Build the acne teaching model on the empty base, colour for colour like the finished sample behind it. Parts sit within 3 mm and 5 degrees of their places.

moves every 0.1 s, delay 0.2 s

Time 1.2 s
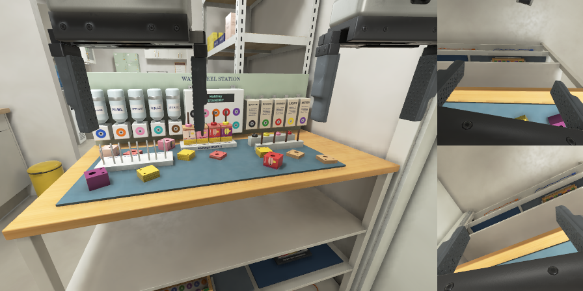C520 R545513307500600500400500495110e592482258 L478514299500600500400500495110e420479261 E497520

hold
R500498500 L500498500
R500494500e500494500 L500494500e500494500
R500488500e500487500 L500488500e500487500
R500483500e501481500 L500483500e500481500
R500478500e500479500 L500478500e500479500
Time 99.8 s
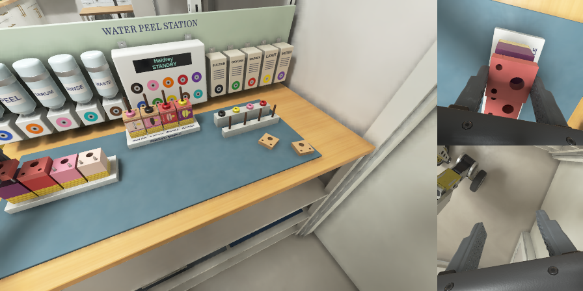C545 R579551284500600500561500580064e628528242 L377583312500600500462500593051e370528240 E497545

L499507501
L500507500
L500508500
L500508500
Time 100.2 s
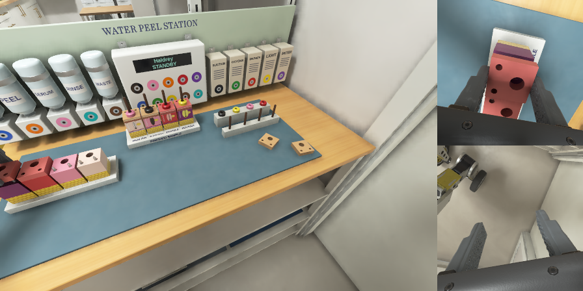C545 R579551284500600500561500580064e628528242 L377586312501600500462500593051e370528240 E497545

L500505500
L500502500
hold
hold
R499506508500497500504 L500501500500500500513
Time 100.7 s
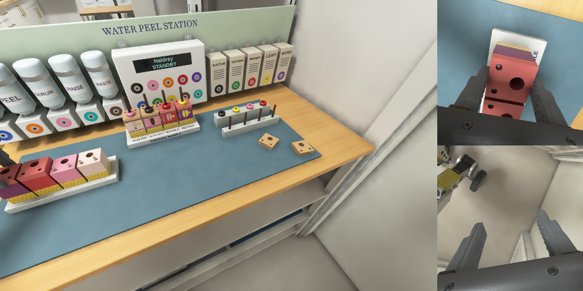C545 R579551284500600500561500580064e628528242 L377588312500600500462500593051e369528240 E497545

R498514518500493500500 L500499500
R497525533499488500500 L500489500
R496533546500484500500 L501479498
R495538554500481500500 L503478488
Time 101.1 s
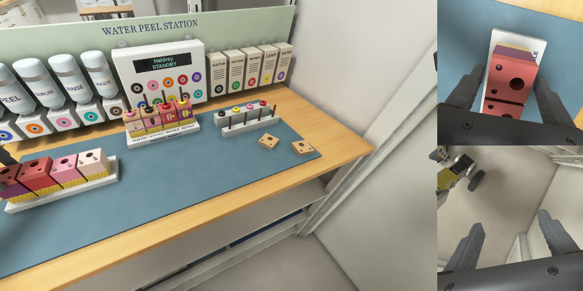C545 R578557291500600500553500585068e628527246 L377586312500600500462500593064e370528240 E497545

R494538556501479500500 L507480474
R492538556501478500500 L511479457
R492538557501479500500e482494543 L516474444
R492538557501479500500e479496543 L518467440
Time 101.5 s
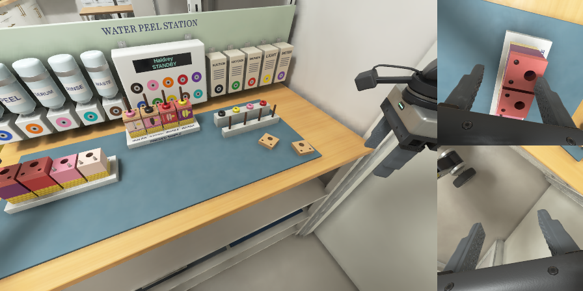C545 R576573314500600499526501597068e624524261 L380577301500600500462500593064e369530230 E497545

R492536555501480501500 L518463443e506521466
R493529545501483501500 L515468455e505514478
R494522534501488500500 L512476468e503498481
R495518527502490500500 L509481473e503487480
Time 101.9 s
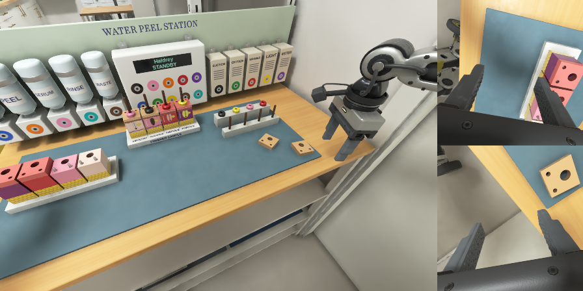C545 R573588336500600499498501600068e614524278 L386563279500600501462499593064e370538215 E497545

R495516525501490500500 L509481475e504482479
R495518528501490500500 L509481477e505482480
R493522531501489500500 L509482478
R495522525500491500500 L506487484
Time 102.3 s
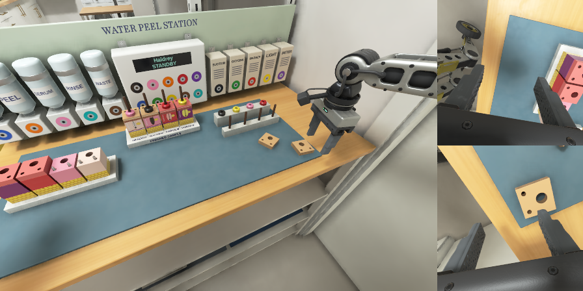C545 R571594346500600499485501599068e609526285 L390555269500600501462499593064e372534208 E497545

R497516514500495500500 L503494493e504491493
R499508505 Le502492497
L500500500
hold
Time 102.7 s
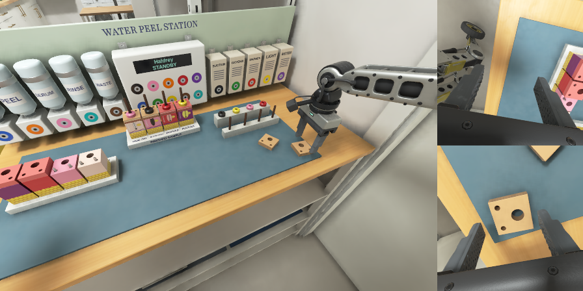C545 R569603354500600499475501597068e601530293 L392551264500600500462500593064e374529202 E497545

hold
hold
hold
R500508501
R499515501
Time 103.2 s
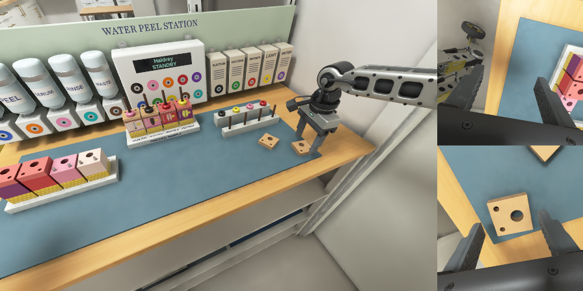C545 R569602354500600500475500597068e601530292 L392551264500600500462500593064e374528202 E497545

R499517501
R500512501
R500507500
R500503499500500500476
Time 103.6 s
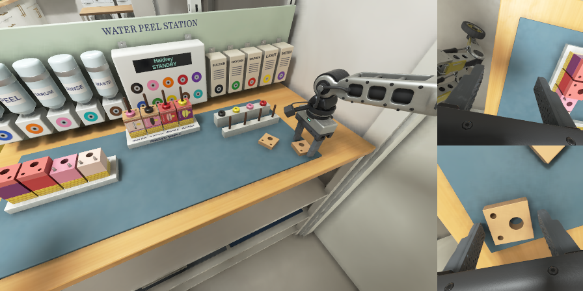C545 R569608355500600500475500597068e600532293 L392551264500600500462500593064e374528202 E497545

hold
hold
hold
R500498500
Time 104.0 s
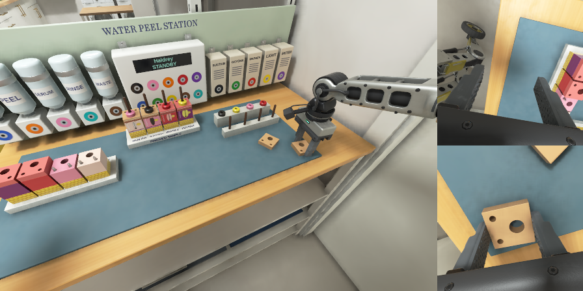C545 R569609355500600500475500597051e600533293 L392551264500600500462500593064e374528202 E497545

R498489501
R494480501500502500490
R481478502500508500500
R466480503500514500500
R450482504500520500500
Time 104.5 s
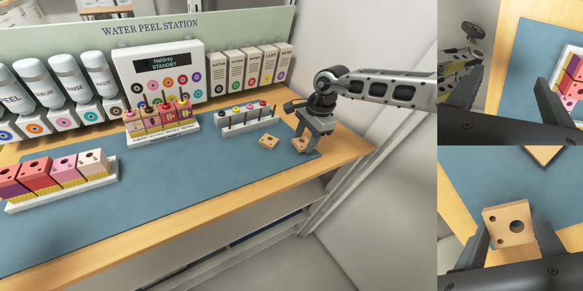C545 R567604355500600500477500597051e600531293 L392551264500600500462500593064e374528202 E497545

R440481505500524500500
R436476506500525500500e459485521
R438470506500525500500e457482518
R441467506501524500500e457485515
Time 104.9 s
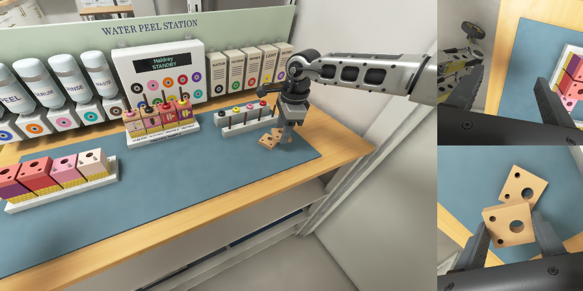C545 R542594357500600499512500599051e586526302 L392551264500600500462500593064e374528202 E497545

R445470505501522501500e458488512
R458477503500517501500
R474485502500511500500
R488493501500506500500
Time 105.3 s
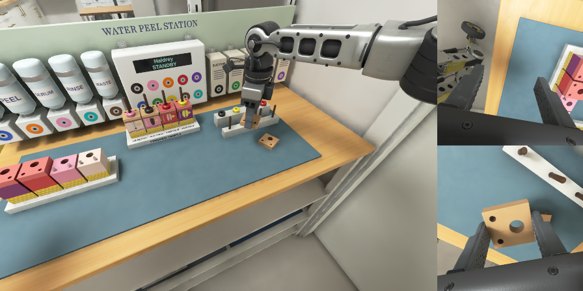C545 R519582359500600500542500591051e569520307 L392551264500600500462500593064e374528202 E497545

R496498501
hold
hold
hold
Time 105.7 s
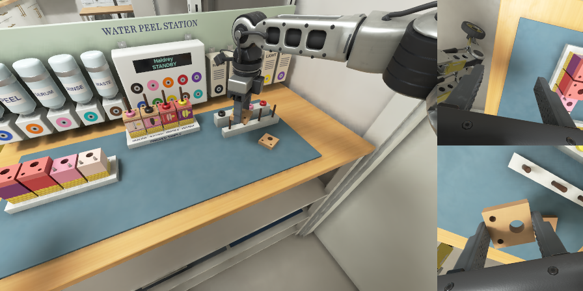C545 R516580360500600500546500589051e566520308 L392551264500600500462500593064e374528202 E497545

B500500506
B500500515
B500500526
R499500500 L499500499 B500500537
R499500500 B500500547
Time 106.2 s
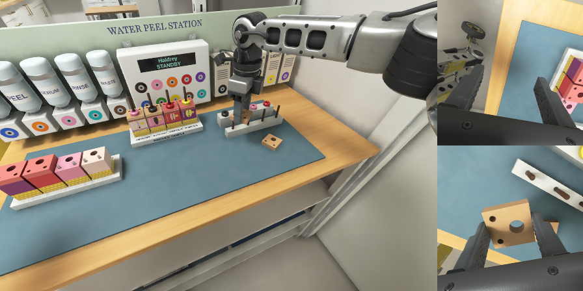C545 R516580360500600500546500589051e566520308 L392551264500600500462500593064e374528202 E497545

B500500556
R499500500 B500500564
L500500499 B500500570
B500500575
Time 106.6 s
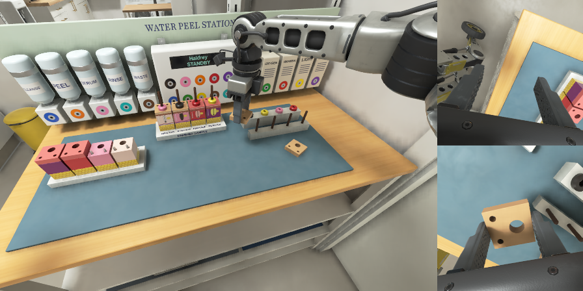C545 R516580360500600500546500589051e566520308 L392551264500600500462500593064e374528201 E497545

B500500578
B500500581
B500500581
B500500580
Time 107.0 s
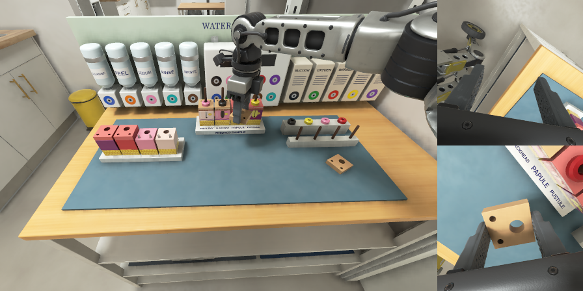C545 R516580360500600500546500589051e565520308 L392551263500600500462500593064e374528201 E497545

B500500577
B500500573
B500500568
B500500561
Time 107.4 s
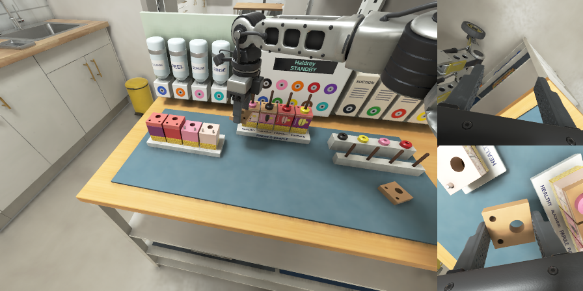C545 R516580360500600500546500589051e565520308 L392551263500600500462500593064e374528201 E497545

B500500553
B500500543
L500500501 B500500533
R501500500 B500500523
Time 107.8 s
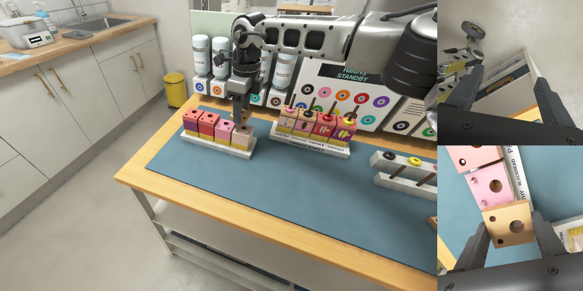C545 R516580360500600500546500589051e566520308 L392551263500600500462500593064e374528201 E497545

B500500512
R502500500 L501500501
hold
hold
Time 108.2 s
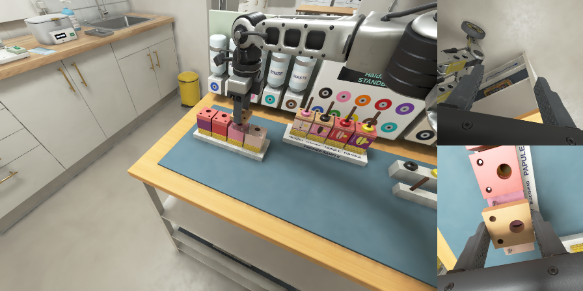C545 R516580360500600500546500589051e566520308 L392551264500600500462500593064e374528202 E497545

hold
R499501500
R497507500
R496513500
R497514500
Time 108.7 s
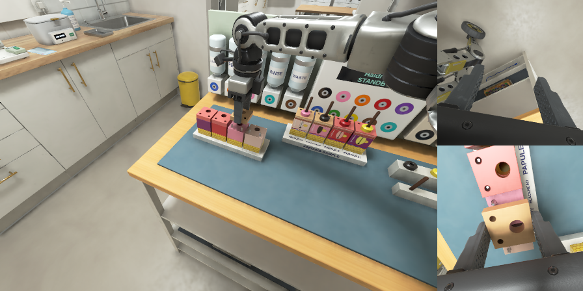C545 R516580360500600500546500589051e566520308 L392551264500600500462500593064e374528202 E497545

R499511500
R500509500
R500509500
R500506500
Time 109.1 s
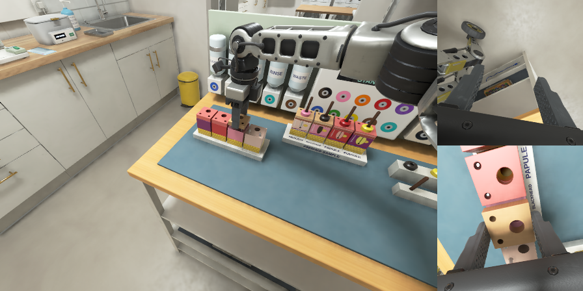C545 R515586360500600500546500589051e565523308 L392551264500600500462500593064e374528202 E497545

hold
hold
E492500
E470500
E445500
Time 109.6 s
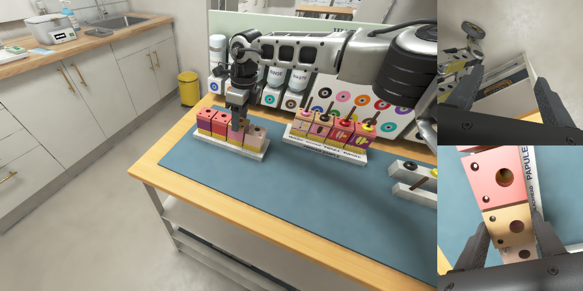C545 R515588360500600500546500589051e565524308 L392551264500600500462500593064e374528202 E497545

E433500
E444500
hold
hold
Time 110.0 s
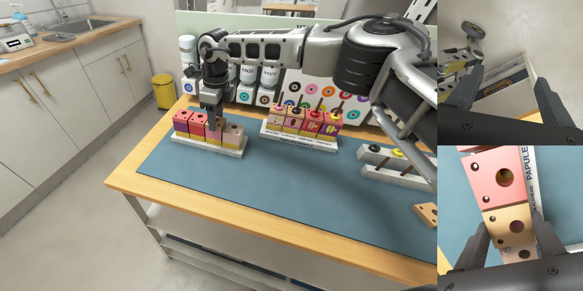C545 R487588360500600500527500596051e547524320 L387551241500600500444500583064e382528176 E485545

hold
hold
hold
hold
